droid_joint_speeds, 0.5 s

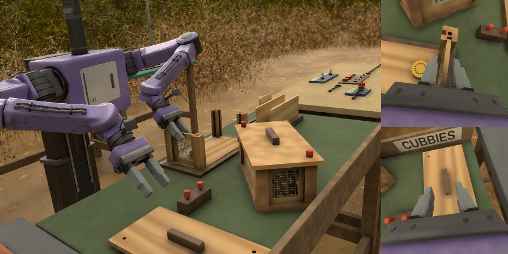R joints 117 77 53 116 27 61 54, 586 -388 152, 72 -17 -67, -23 -97 1, 46. L joints 106 28 63 131 16 84 81, 451 15 121, 69 -17 -70, -24 -97 1, 30. Torso joints 746. Base. Camera 1010 -995 528, -44 84 -31, 89 44 -8

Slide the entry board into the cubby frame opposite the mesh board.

[0.00, -0.01, 0.00, 0.00, 0.00, 0.00, 0.00, 0.51, 0.29, 0.43, 0.02, 0.15, 0.24, 0.17, -0.15, 0.68, 0.000, 0.000, 0.000, 0.000]
